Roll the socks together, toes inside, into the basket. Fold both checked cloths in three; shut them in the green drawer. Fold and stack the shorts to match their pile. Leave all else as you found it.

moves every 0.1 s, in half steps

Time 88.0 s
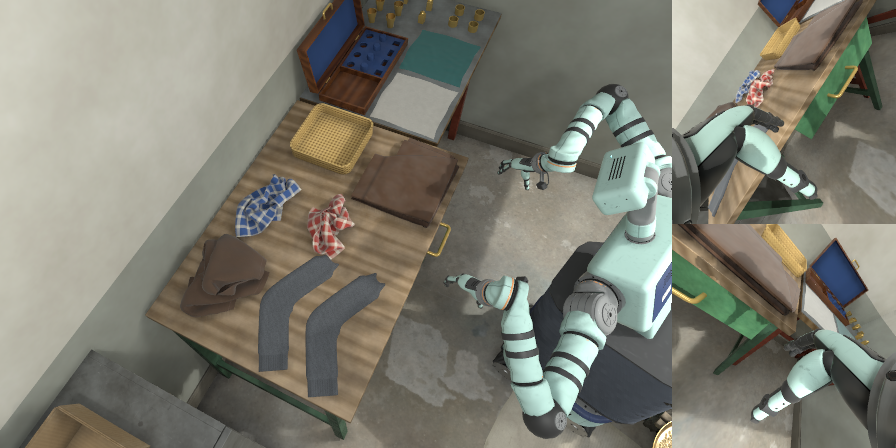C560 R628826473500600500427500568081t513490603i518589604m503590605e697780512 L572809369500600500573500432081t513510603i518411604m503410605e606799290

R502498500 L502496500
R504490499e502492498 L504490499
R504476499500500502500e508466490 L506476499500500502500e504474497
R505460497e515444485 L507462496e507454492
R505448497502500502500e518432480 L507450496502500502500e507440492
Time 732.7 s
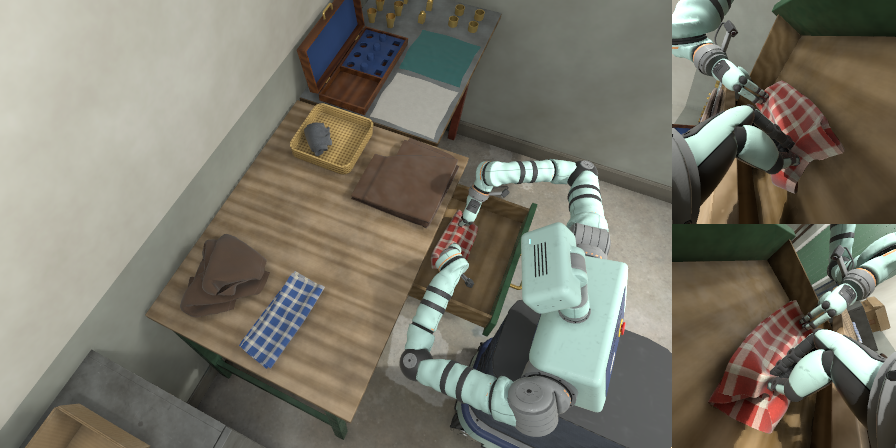C560 R590856450481598508455499410000t511523604i517535603m504535604e678818469 L572856417482598510455500411001t511475605i518462604m503461606e540830328

R494516501498500502500 L496516499502500500500
R496516501498500500500 L496516499
R497516496498500498500 L495518497502500498500
R497516495498500498500 L495518495
R495514495 L494516493
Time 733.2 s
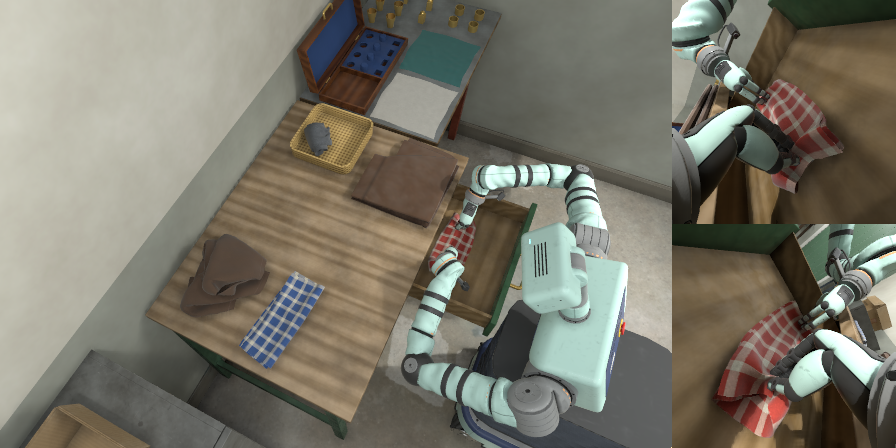C560 R588861450482598506456497410000t511523604i517535603m504535604e676822468 L571861417483598511455502411001t511475605i518462604m503461606e541833325

R497512495498500498500 L496512493502500498500
R499510494 L496510493
R497506496 L499508494
R499502496 L499502496
hold
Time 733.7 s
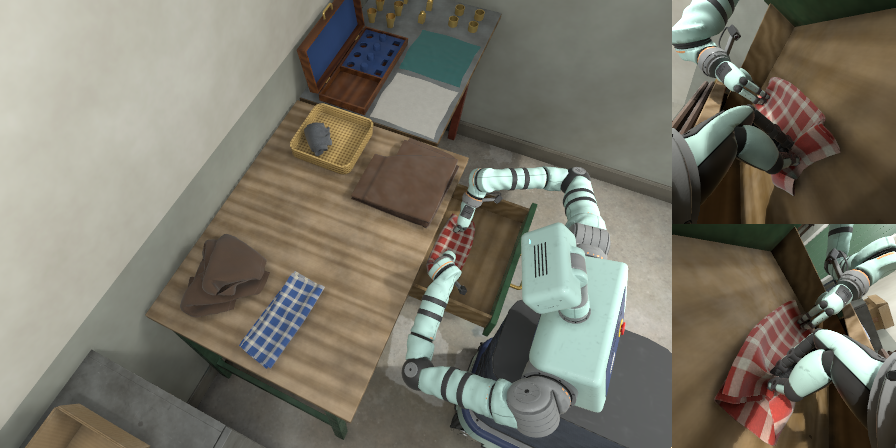C560 R587865449482598505456497410000t511523604i517535603m504535604e675824468 L570865416484598511455503411001t511475605i518462604m503461606e541836323

hold
hold
R503498504 L499498494
R506498507t504523492i499492495m500501498 L498498490t505473489i498511493m501504495
R506496507t502504499i501514503m499518502 L498498488t503495498i500490502m500484502
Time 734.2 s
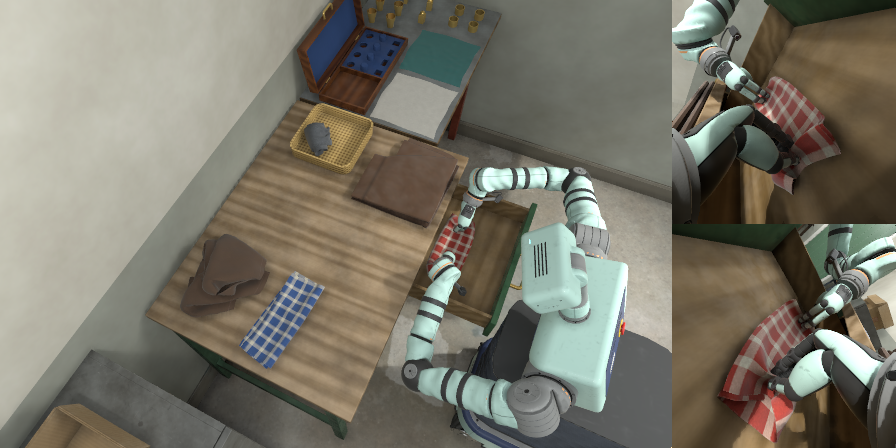C560 R588865450482598505456496410000t512524604i517537603m504538604e676824467 L570865415484598512455503411002t511474604i518460605m504458606e541836322

R505496505t501489501i501527503m500532503 L496498489t502513500i501475502m500475499
R505498505t501483501i500528502m500527501 L496496491t501519500i500473500m499475498
R505496505i500520500m501515499 L496496493t500519501i499479499
R505496505t500492500i500511499m500507499 L498496492t500509500m500493499
R503496504 L498496492t500502500
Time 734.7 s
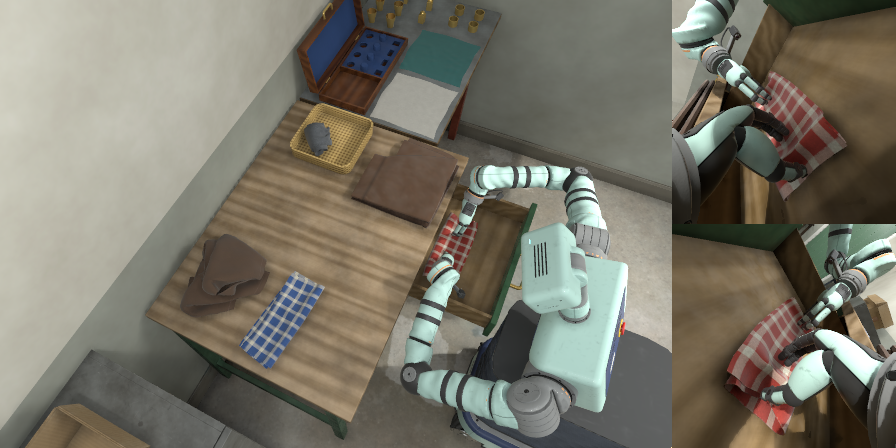C560 R589865452482598505456496410045t513510604i518567605m504567605e677824467 L568865413484598511455503411047t512491604i518431605m503431605e540836320

R503496504 L498498490i500499500
R505496505 L498498490
R505496505 L498496492
R505496503t500501500 L498496492
R505498503 L496498491
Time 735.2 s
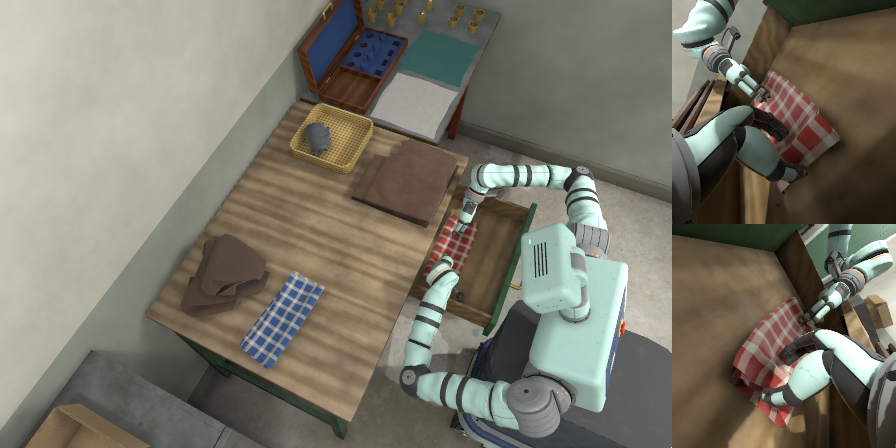C560 R589865454482598505456496410047t513509604i518569605m503569605e677823467 L568865411484598511455503411047t513490604i518431605m503431605e539836319

R503498505 L496496491
R503496505 L498496492
R505496503 L498496492
R504496501
L499498496
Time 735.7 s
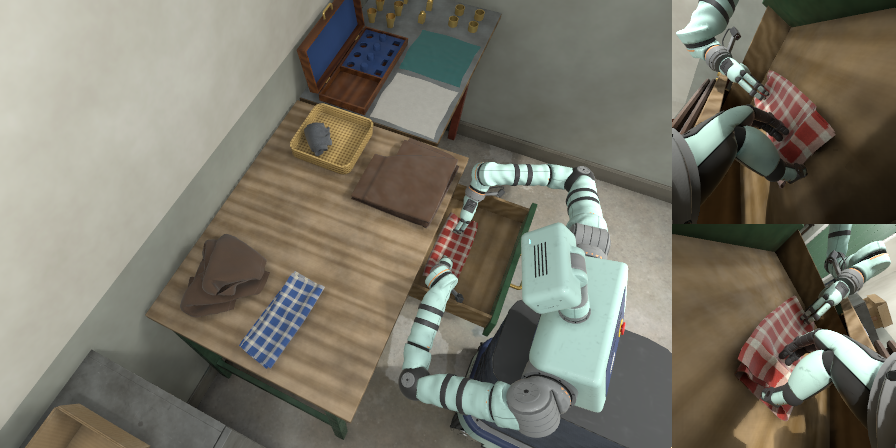C560 R590865456482598505456497410047t513510604i518569605m503569605e678823467 L567865409484598511455503411047t513490604i518431605m503431605e539836317

R502496500
hold
L502496498
hold
hold
R501488496502500498500 L502488498498500500500
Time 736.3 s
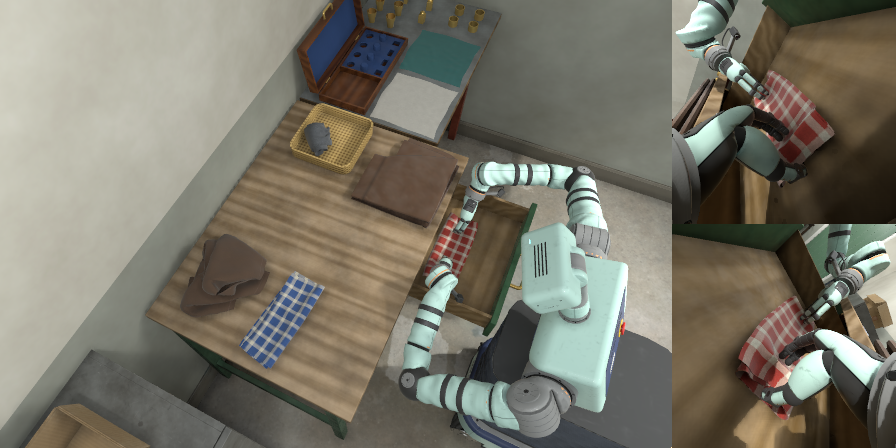C560 R590865456483598505456497410047t513510604i518569605m503569605e678823467 L567865409484598511455503411047t513490604i518431605m503431605e539836317

R503478495 L504478497
R507468494504500499500 L505468497496500503500
R509462494505500497500 L509462494495500503500
R509458494505500497500 L511458494494500501500
R511454492505500497500 L511456494494500501500
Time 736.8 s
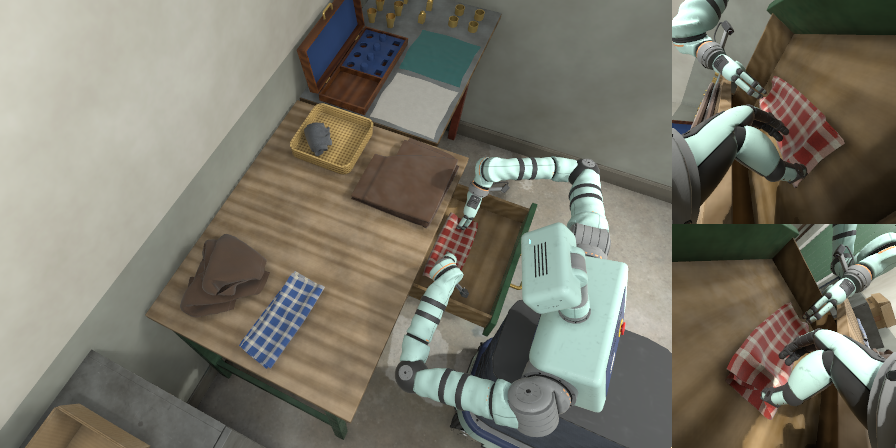C560 R592856455485598509455502410047t513510604i518569605m503569605e679815469 L569856408482598506455498411047t513490604i518431605m503431605e536829320

R512454491 L513454495
R514454491504500499500 L515454495496500501500
R516454490505500497500 L517454492494500501500
R516456488504500497500e504476501 L519456492494500501500e498470521
R516460490504500497500 L519458494496500501500
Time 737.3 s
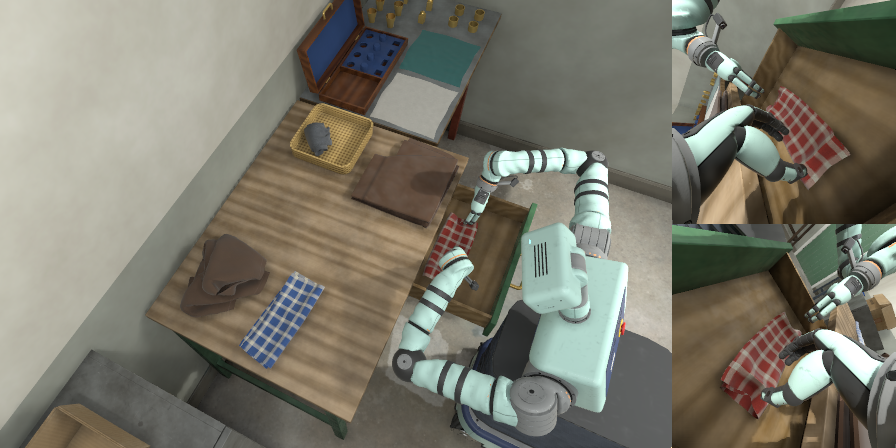C560 R596844453487598513455506411047t513510604i518569605m503569605e682806470 L573844407481598502455493411047t512490604i518431605m503431605e534819325

R516462490504500497500 L517462494496502501500
R514468491 L513470495
R511478492502500500500 L511478496498500500500
R505488495 L507486494
hold
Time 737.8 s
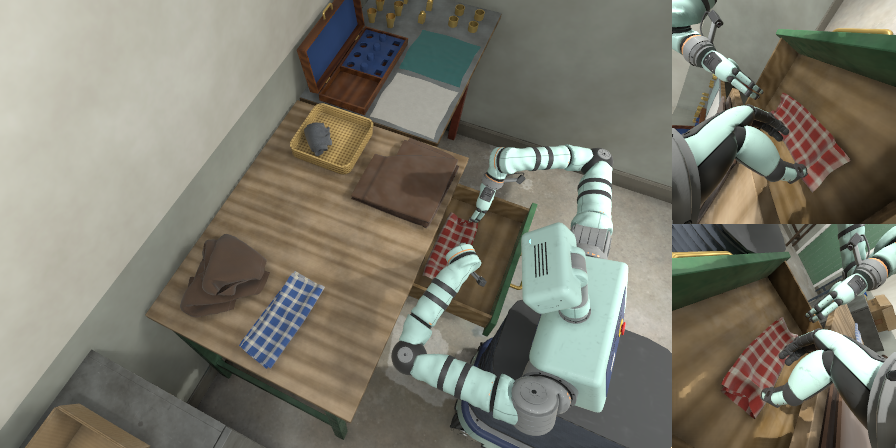C560 R598839451488598516455509411047t513510604i518569605m503569605e683802469 L576838406481598500455491411047t512490604i518431605m503431605e533813328

R502496498
hold
R502498498 L500498500
R497506496 L496506503
R493516495498500500500 L495518503502500500500
R489526494496500503500 L491528506506500499500
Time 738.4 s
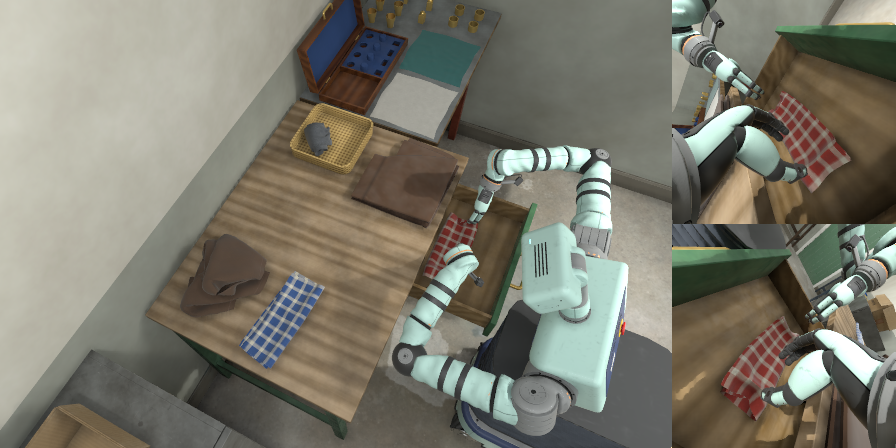C560 R597842451488598514455508411047t513510604i518569605m503569605e683803470 L575841407481598501455492411047t512490604i518431605m503431605e534815328

R486534493495500503500 L488536509506500499500
R484542493495500503500 L488542509508500498500
R487546495493500504500 L488546509508500498500
R489548496493500506500 L489548504508500498500
R490548500495500505500 L491548504508500498500
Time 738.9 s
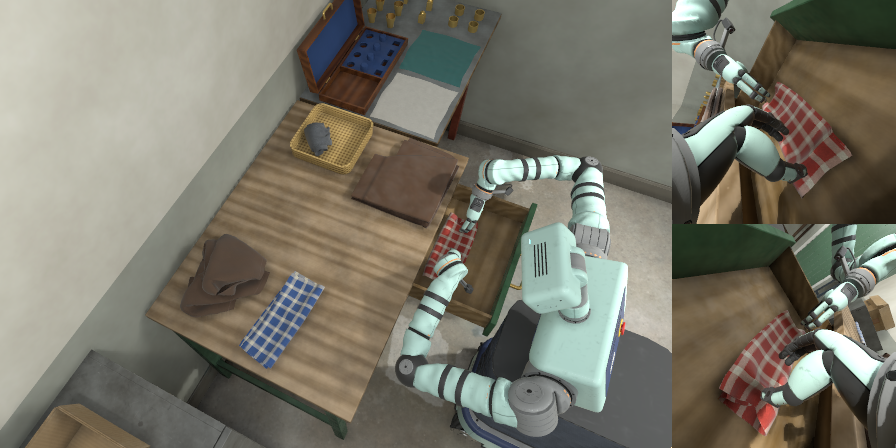C560 R593855450485598508455500411047t513510604i518569605m503569605e680813469 L571855410483598507455499411047t512490604i518431605m503431605e536827323

R492544502496500503500 L490546502506500499500
R494540501496500503500 L492542500506500499500
R496532501496500503500 L496534499
R500522498 L498524498504500499500
R502510498 L500510498
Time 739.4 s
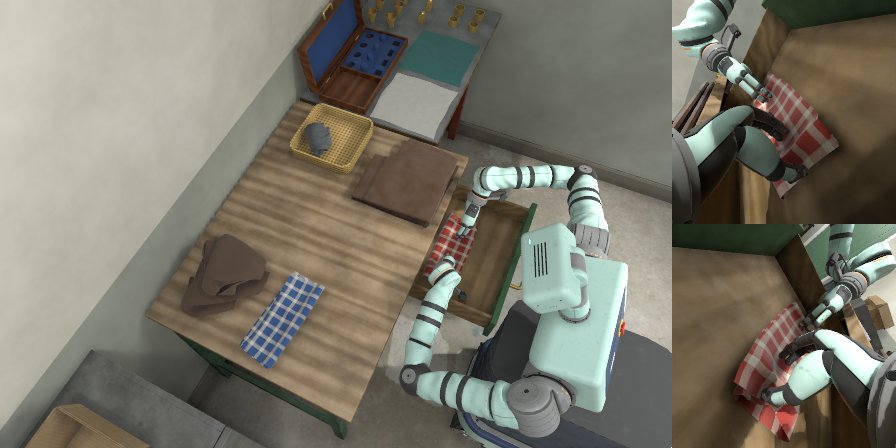C560 R591865451483598505456497410047t513510604i518569605m503569605e679822467 L569865411484598511455503411047t512490604i518431605m503431605e539835319

R502500498 L502500498
hold
hold
hold
hold
R500496500
hold
R500496498
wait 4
R502498498 L500498498
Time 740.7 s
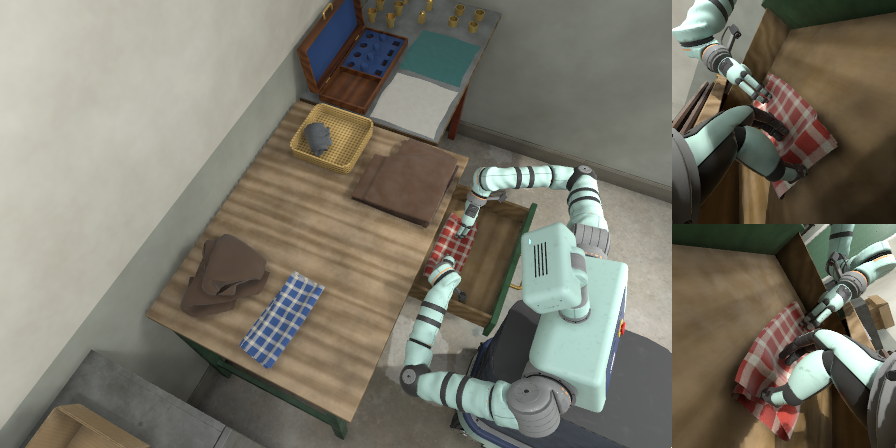C560 R591865451483598505456497410047t513510604i518569605m503569605e679822467 L569865411484598511455503411047t512490604i518431605m503431605e539836319

L500500498
R502498498
hold
hold
Rt500497500i500502500m500502500 Lt500503500i500498500m500497500
R502498502t500492500i500508500m500508500 L499498494t500505500i500495500m500495500
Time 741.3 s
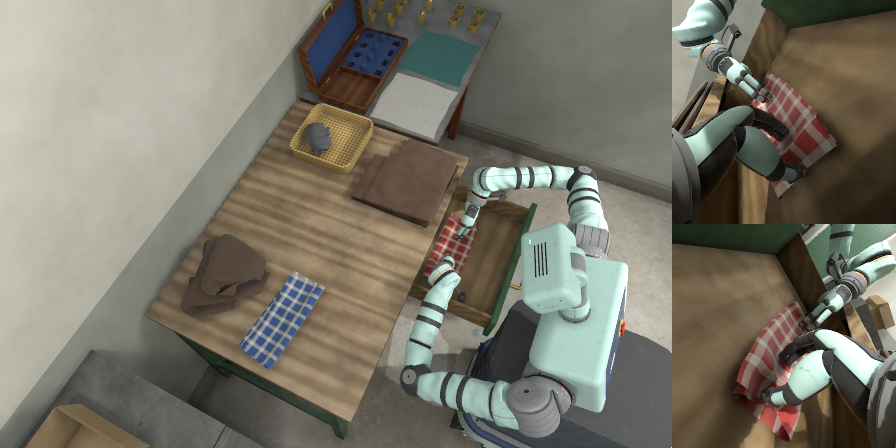C560 R591865451483598505456497411047t513510604i518569605m503569605e679822467 L569865411484598511455503411048t512491604i518430605m503431605e539836319

R503498505 L498498492
R503498505 L498498492
R505498505 L499500496
L500500498
R502500500
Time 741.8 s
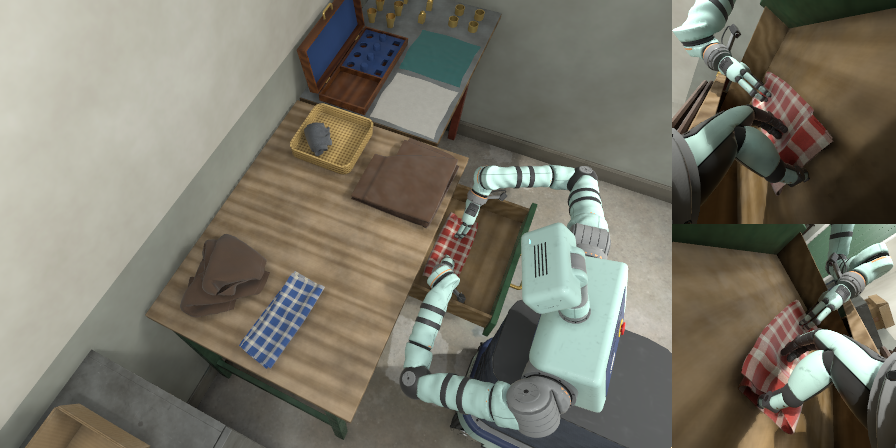C560 R592866452483598505456497410062t512502604i518577605m503577605e680822467 L569866410484598512455503411056t512495604i518426605m503426605e539836318

R500500500 L500498498
L500500498
hold
hold
R502498498
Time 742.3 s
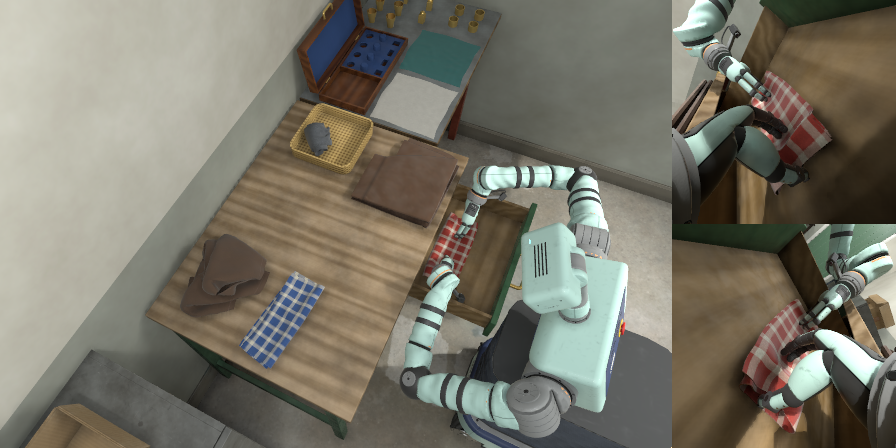C560 R592866453483598505456497410062t512502604i518577605m503577605e679822467 L568867410484598511455503411056t512495604i518426605m503426605e539837318

hold
R502496498
R502490498 L504490497
R504480497 L504480499498498500500
R503468495504500497500 L504468499496498501500
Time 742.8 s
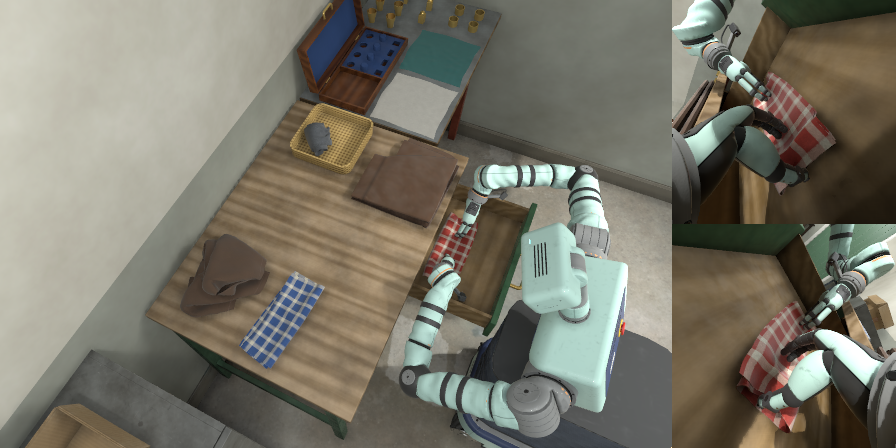C560 R592864453483598505455497410062t512502604i518577605m503577605e680821467 L569864410484598510456502410056t512495604i518426605m503426605e539835318

R505458495505502497500 L508456498494500501500
R505450493504502497500 L507448496495500503500
R507444492504500497500 L509444494496500503500
R507442492505500497500 L509444492496500501500
R506444491504500497500 L509444492494500501500
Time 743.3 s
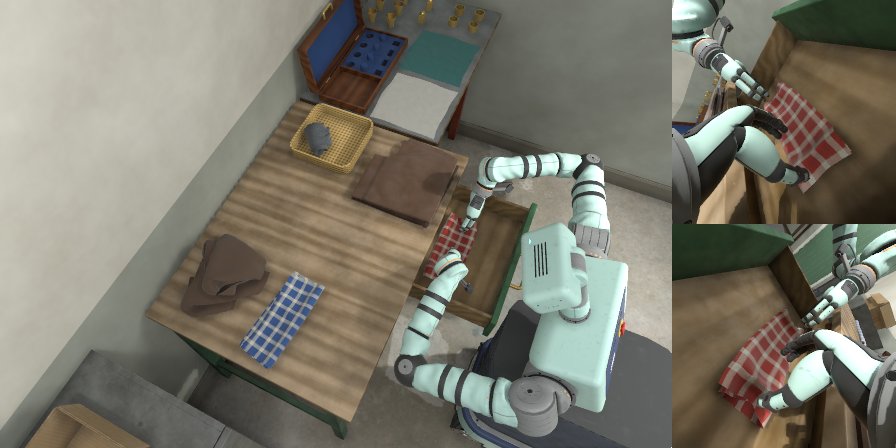C560 R593850451486598510455503411062t512502604i518577605m503577605e680810470 L571850409482598506456497410056t512495604i518426605m503426605e535825323

R508444490504500497500 L508442490494500501500
R508444490504500499500 L510442488494500501500
R508446490504498499500 L509446486496500501500
R508448490504498497500 L509450486496500501500
R506456491504500497500 L508456488496500501500
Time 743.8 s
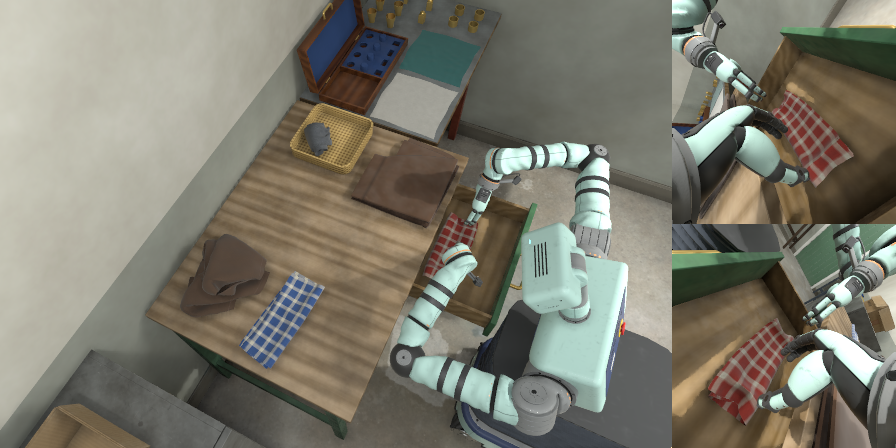C560 R595836449488598514455507411062t512502604i518577605m503577605e680799471 L573836406481598501456492411056t512495604i518426605m503426605e532812326

R507466492 L506466489496500501500
R505478495502500500500 L504478491
hold
hold
R500494498t500502500i500499500 L500496498t500499500i500501500m500501500
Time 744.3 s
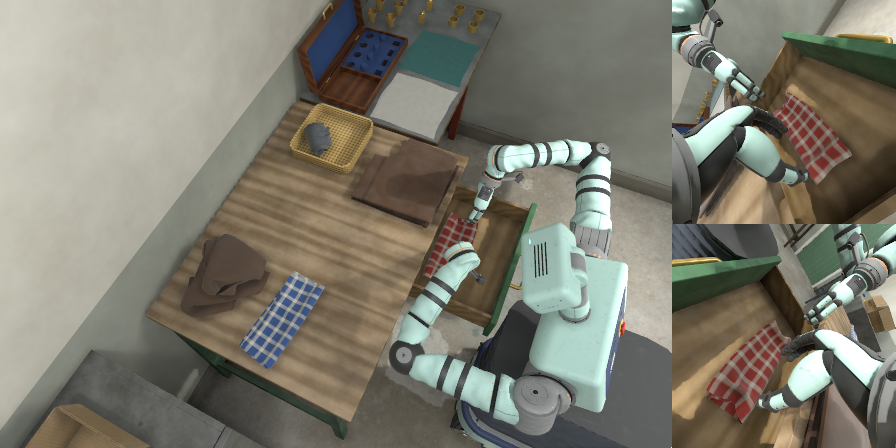C560 R595833449488598515455508411062t512502604i518577605m503577605e680796471 L574833405481598500456491411056t512495604i518426605m503426605e531807327

R492484491t500505500i500494500m500495500 L490486492t500496500i500502500e496506493
R480472484498500500500 L478474484502500498500t501489500i500507500m500503500
R468460476i500496500m500495500 L468464476t500497500i500502500m500501500
R460452474496500501500t500509500i500496500m500498500e453456508 L459458472502500498500t500501500m500501500
R455450471t500501500i500499500e439514519 L450458468502500498500t500504500
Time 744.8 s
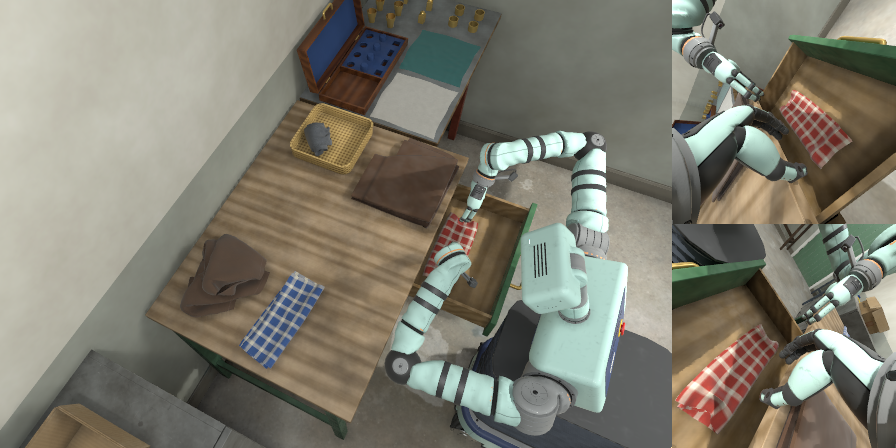C560 R587824443489599513455507411048t513510604i518570605m503571605e673786472 L565825400483599501455493411049t513490604i518429605m503428605e528805321

R448456466496500501500i500501500e421546523 L444462465502500498500
R441468463496502501500 L441470461502500498500
R440480459496502501500i500501500 L438480460502502498500
R440486459496504503500 L436484458502502498500
R440488459498504502500 L434486459502502498500
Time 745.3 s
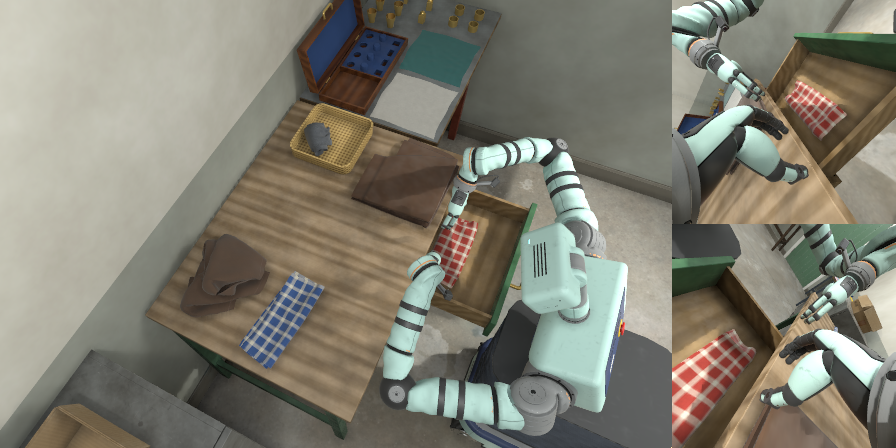C560 R571818433490599510453504412051t512508604i518571605m503571605e650796475 L548819389485599503454496411051t513492604i518429605m503428605e525803306

R441488461496504503500 L434488459502504500500
R441490461496504503500 L432490459502504500500
R440492459496506501500 L432490457502504498500
R440492459 L429492456
R441494463496504503500 L432494457502502500500e502512469
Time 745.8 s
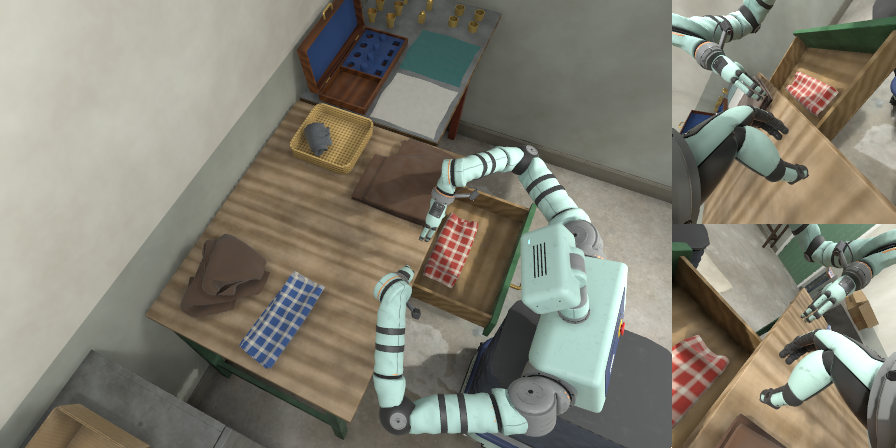C560 R554817423491599508450502414051t512508604i518571605m503571605e629799472 L529817378487599506451499413051t513492604i518429605m503428605e524804292

R446494466496506503500 L436494460502502500500
R457496472 L448496468500502500500
R469496478498502502500 L462496477500502500500
R485496489 L481496488
R497496496
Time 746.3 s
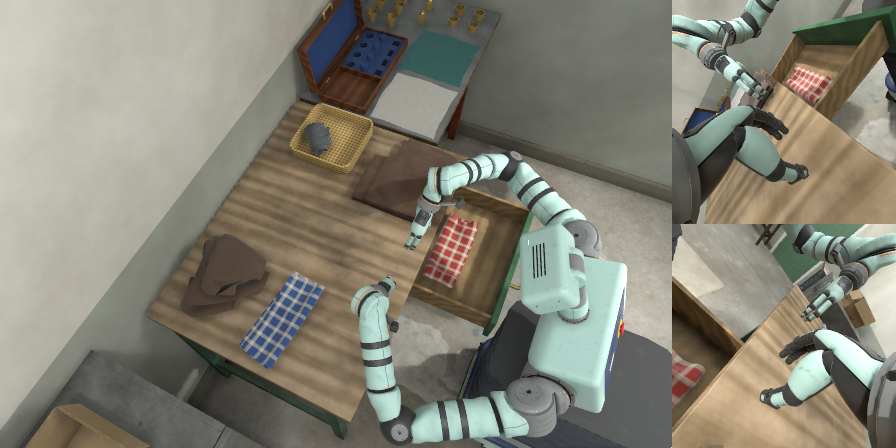C560 R544816417490599506448500415051t512508604i518571605m503571605e618800467 L518817371488599507449500414051t513492604i518429605m503428605e524805287

hold
hold
R502496500
hold
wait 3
L502498500 B500503500
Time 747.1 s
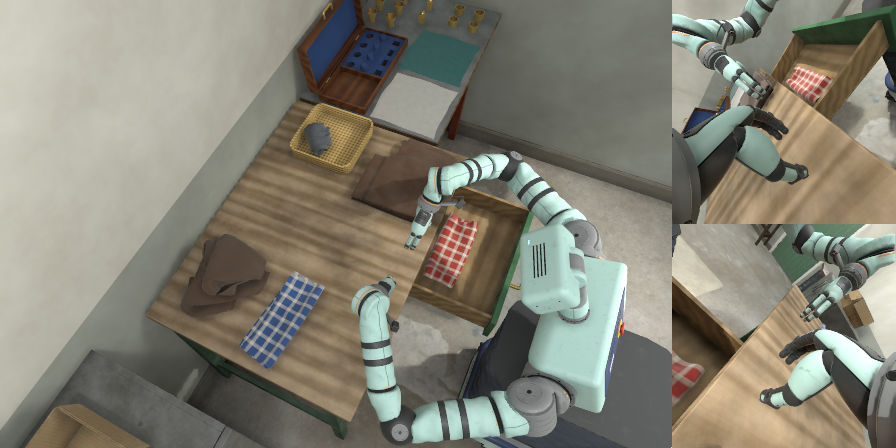C560 R544816417490599506448500415051t512508604i518571605m503571605e618800467 L518817371488599507449500414051t513492604i518429605m503428605e524805287

B500512500
B500525500
B500538500
B500548500
B500555500
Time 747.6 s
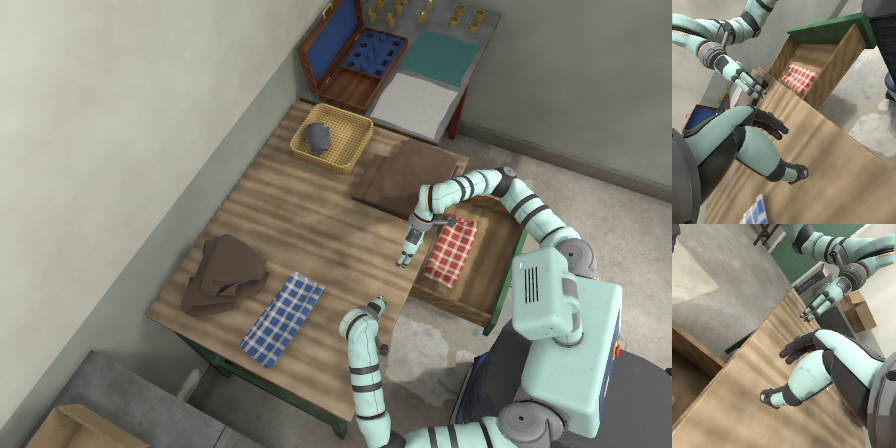C560 R536816400490599506448500415051t512508604i518571605m503571605e610800453 L509817354488599507449500414051t513492604i518429605m503428605e517806272

B500559500
B500559500
B500555500
B500548500
B500538501
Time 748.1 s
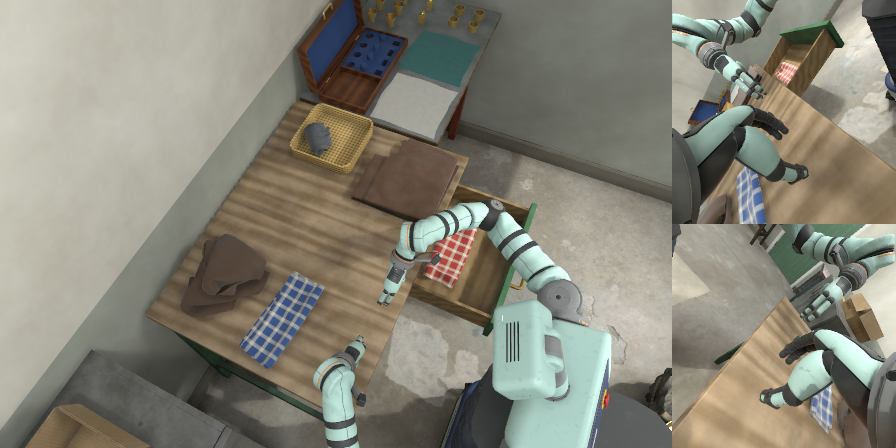C560 R522816373490599507448500415051t512508604i518571605m503571605e597800426 L495817327488599507449500414051t513492604i518429605m503428605e503805245

B500526501
B500512500
B505504500
B516503500
B528506500
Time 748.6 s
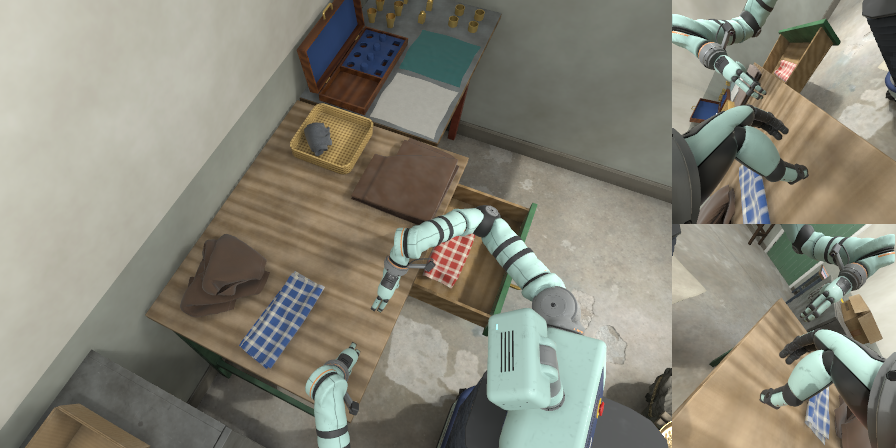C560 R517816370489599506448499415051t512508604i518571605m503571605e591800420 L490816325487599507449499414051t513492604i518429605m503428605e497805240

B538510500
B545512500
B549513500
B549512499
B544511499
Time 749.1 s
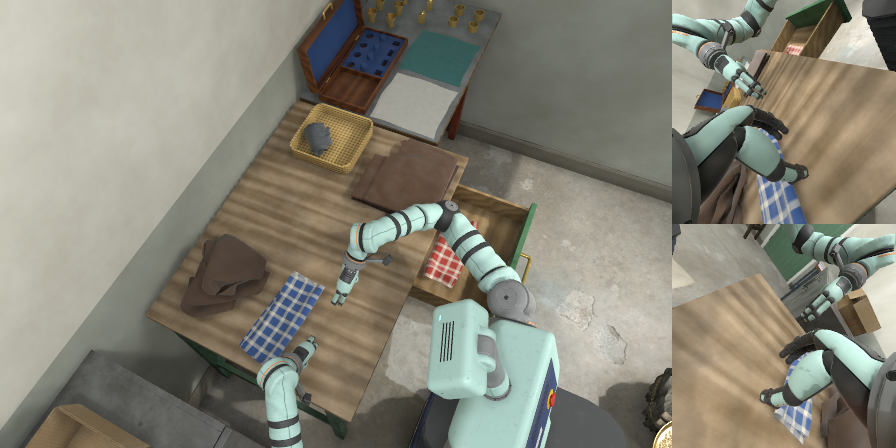C560 R489817376490599506448500415051t512508604i518571605m503571605e566800425 L463817330488599507449500414051t513492604i518429605m503428605e472806245

B537510500
B527507500
B515504500
hold
hold
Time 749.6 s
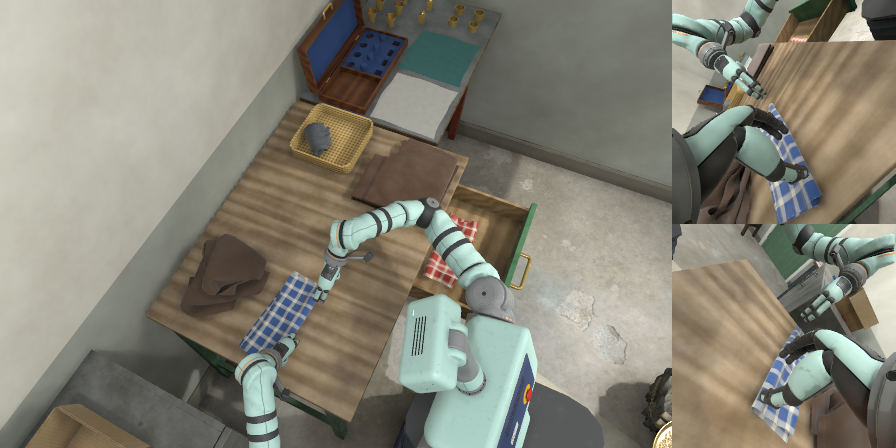C560 R480816377490599506448500415051t512508604i518571605m503571605e554800428 L453817332488599507449500414051t513492604i518429605m503428605e460805247

hold
hold
hold
L500498500
hold
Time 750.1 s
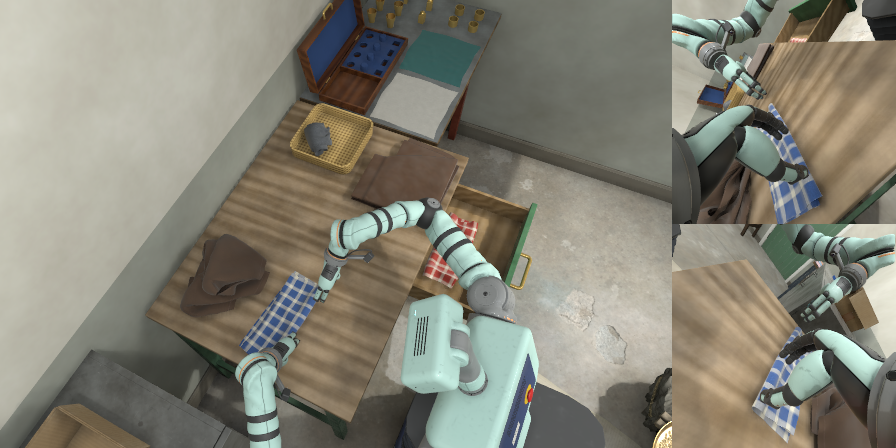C560 R480817378490599506448500415051t512508604i518571605m503571605e553800428 L453817332488599507449500414051t513492604i518429605m503428605e460805248

hold
hold
hold
R489498504 L489498506
R473500510 L476500513
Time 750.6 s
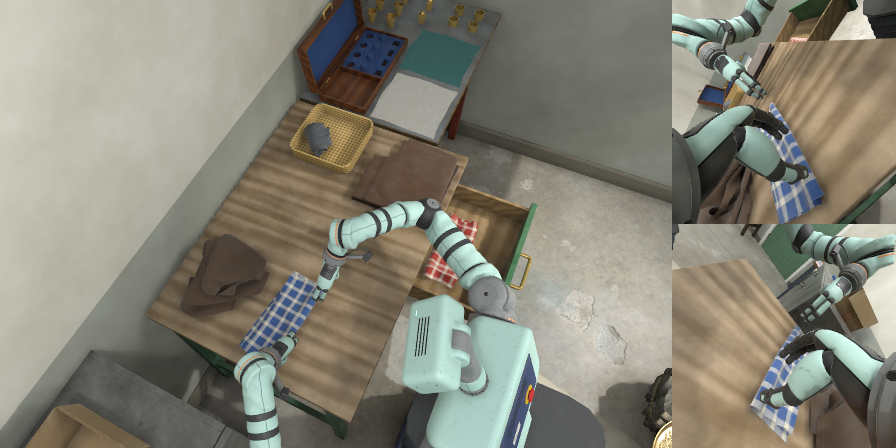C560 R479816378490599506448500415051t512508604i518571605m503571605e553800428 L452817333488599507449500414051t513492604i518429605m503428605e460805249

R462506514 L466506522
R454512516 L458510525502502500500
R453518518498500502500 L456516526502502498500
R454524516 L458522525
R458528515 L462526524
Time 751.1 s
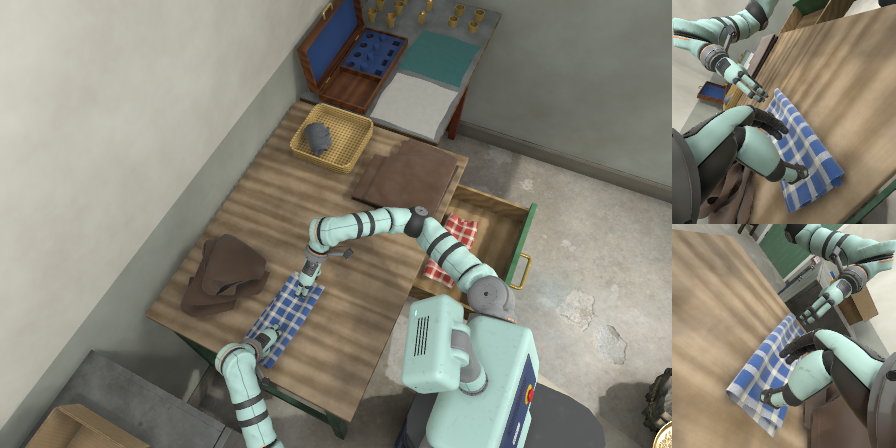C560 R465822383490599505448499415051t512508604i518571605m503571605e545803423 L440822340491599507448501414051t513492604i518429605m503428605e460807258

R464530514 L466530522502502500500
R473534510498500502500 L473536518
R479538508 L480538512502502498500
R487532505498502500500 L488532509
R492524502 L493524506500502500500
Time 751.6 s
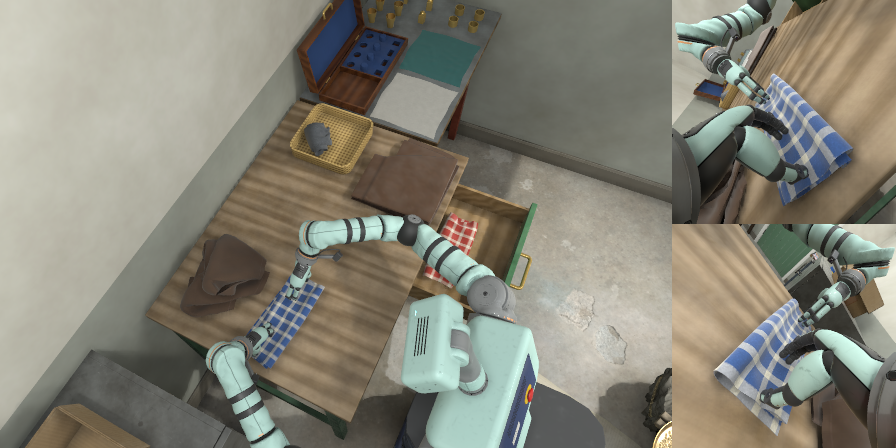C560 R458832385490599503447497415051t512508604i518571605m503571605e541809419 L433832345493599508447503416051t513492604i518429605m503428605e461810265

R498512500 L498512502
hold
hold
hold
hold
R502498500
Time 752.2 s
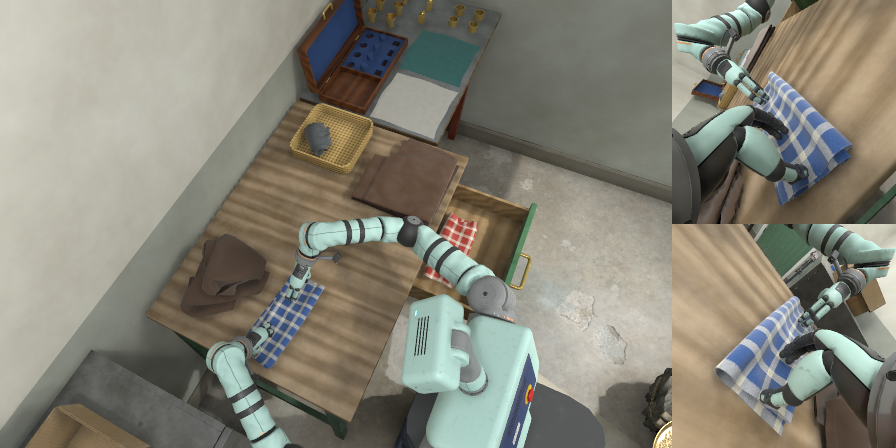C560 R458833386489599503447497415051t512508604i518571605m503571605e541810419 L433833345493599508446503416051t513492604i518429605m503428605e461811266

R502500500 L502500498
R502502500
R502502498 L502500500
R502500498 L504500499
hold
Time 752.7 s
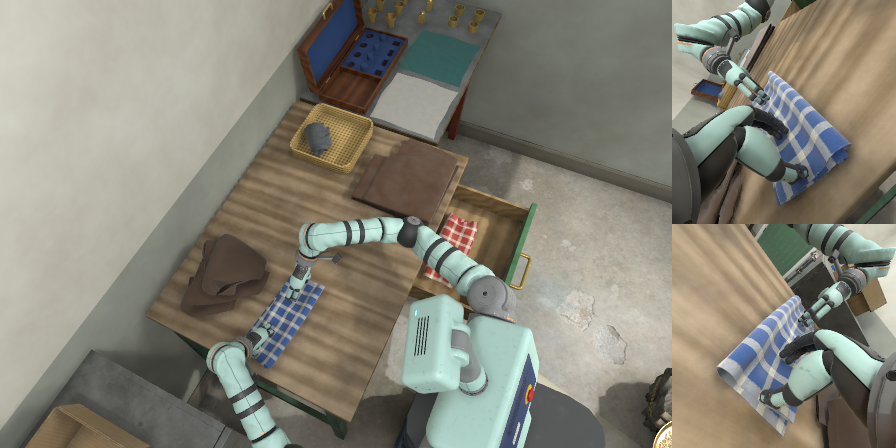C560 R458834385489599503447497415051t512507604i518571605m503571605e541811418 L433834345493599508446503416051t513492604i518429605m503428605e461812266

hold
hold
R500498498t500506500i500495500m500495500 L502498502t500495500i500505500m500505500
R499500494 L505498505
R498500492i500495500m500495500 L507496505t500495500i500505500m500505500
R496500493t501505500i500495500m500494500 L507496505t500495500i500505500m500505500
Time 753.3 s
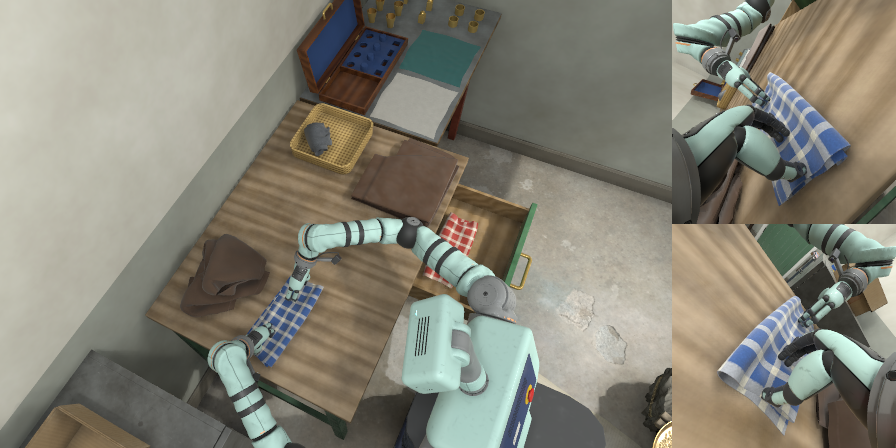C560 R457835385489599503447497415043t512511604i518567605m503567606e541811418 L433834346493599508446503416043t513489605i518434605m504433605e462812267

R496500493498498500500i500495500 L505498505t500496500i500505500m500505500
R499500494t501505500i500495500m500494500 L505498503t500496500i500505500m500505500
R499500494i500495500m500494500 L505498503t500496500i500505500m500505500
R498500492t501505500i500495500m500494500 L505500505t500496500i500505500m500505500
R498500492i500495500m500494500 L505502505t500495500i500505500m500505500
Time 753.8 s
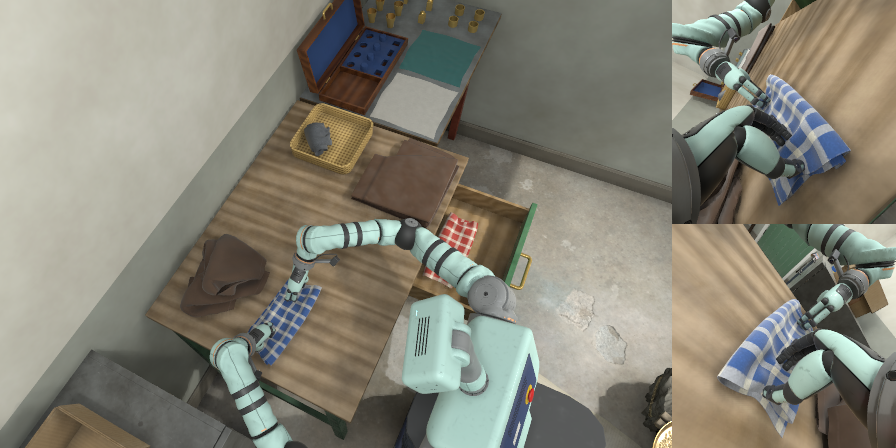C560 R456835383489599503448497415033t512513604i518559605m503558606e539811417 L434834347493599508446503416031t513484605i518441605m504441605e462812268

R499500494t501505500i500495500m500494500 L505500505t500495500i500505500m500505500
R497500495t501505500i500495500m500494500 L505500505t500494500i500505500m500505500
R496502493t501506500i500495500m500494500 L503502505t501494500i500505500m500505500
R498502492t500506500i500495500m500494500 L505502503t501493500i500505500m500505500
R499500494t501507500i500495500m500494500 L505500503t501497499i500505500m500505500
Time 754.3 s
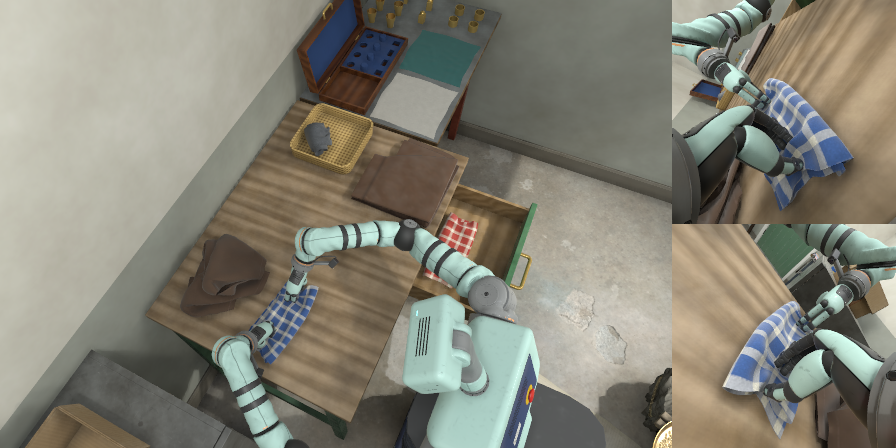C560 R455834381489599503448497415021t512516605i518551605m503549606e538811416 L435834349493599508446503416021t512482605i518448606m504448605e462812269

R497502495t501507500i500495500m500494500 L503500505i500506500m500505500
R497502495t501508500i500495500m500494499 L503502505i500506500m500505500
R499502494t501509500i500494500m500493499 L505502503i500506500m500505500
R499502494t501509499i500494499m500494499 L504500501i500507499m500505500
R499500496t501505499i500494499m500495500 L502502502i500507499m500506500
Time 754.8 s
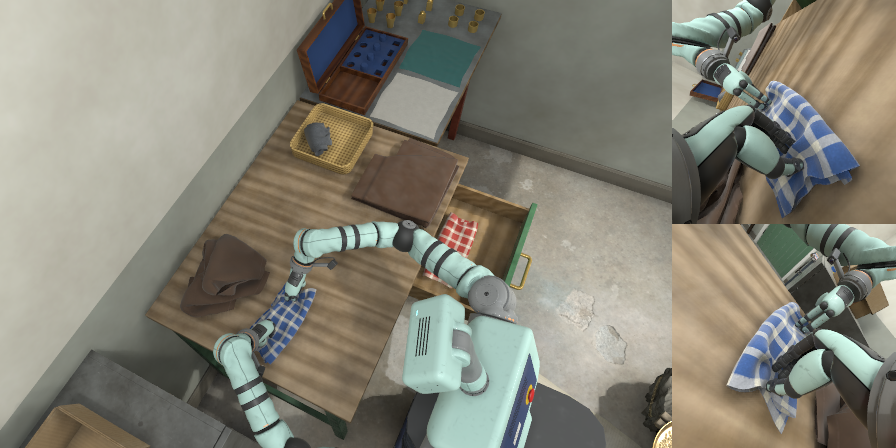C560 R454834380489599503448497415008t512522605i518543605m503540606e537811415 L436834350493599508446503416015t512483604i518456606m504454606e462812270

Ri500494499 Li500507498m500506500
R502502498 L502502498m500506499
Rt501511498m501496498 Lt501492499m500502499
Rt503525492i498490495m501492495 Lt502479495i498510496m500505497
Rt505535485i498484491m501489493 Lt504468488i497517490m501509494
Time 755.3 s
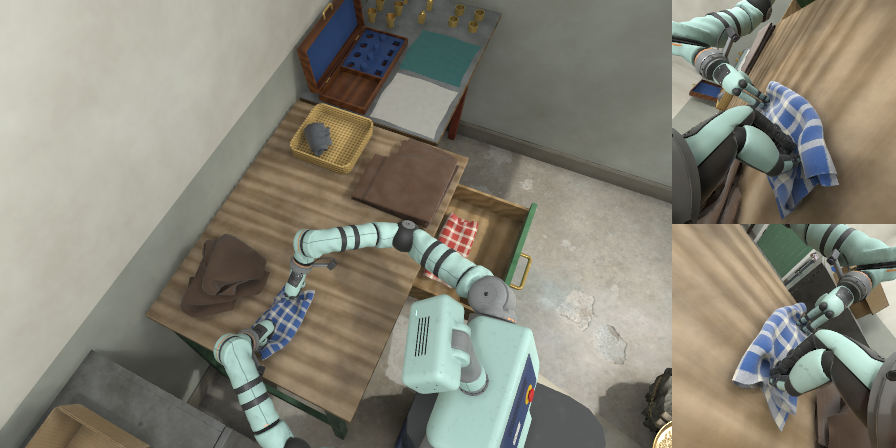C560 R454835380489599503448497415000t511531603i518535603m504535604e537811415 L436835350493599508446503416000t512474603i518463604m503461604e462812270

Rt505531485i497485491m501491494 L502500500t504469486i497519489m501510494
R502500500 L502502498t504470487i497519489m501510495
Ri498485490
Rt506526486i497484490 Lt504469486i497519488m501511495
L500502500t504468485m501511494
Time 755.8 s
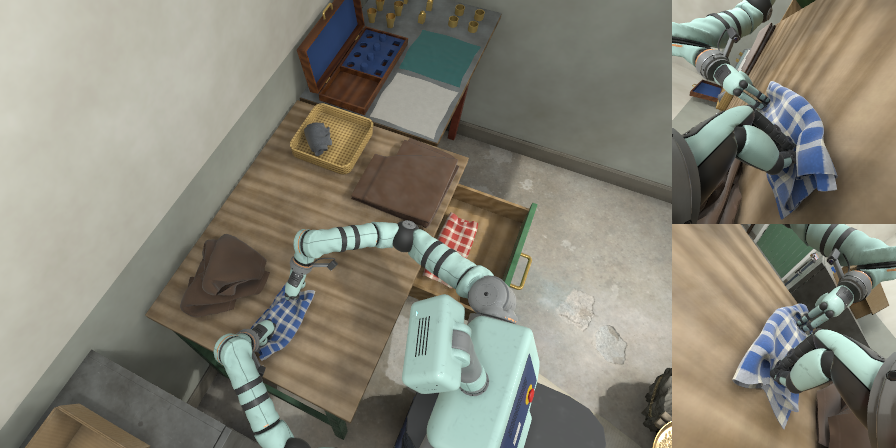C560 R454835380489599503448497415000t511536602i517535603m503535604e537811415 L436835350493599508446503416000t513473604i517463604m504463605e462812270

hold
hold
R500496500 L502500498
R500492500 L502494498
R502486498 L502488498
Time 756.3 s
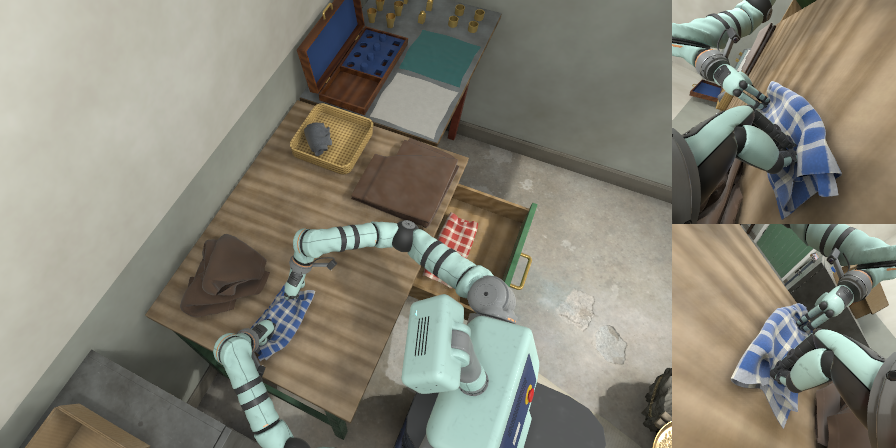C560 R454834380490599502448497415000t511537602i517535603m503536604e537811415 L436834350493599508446503416000t513473604i518462604m503463605e462812270

R504480497 L504482499
R505478497 L506476499
R505478497500502500500 L505476497t504468484
R504478499 L504478497
R502480500 L502480498
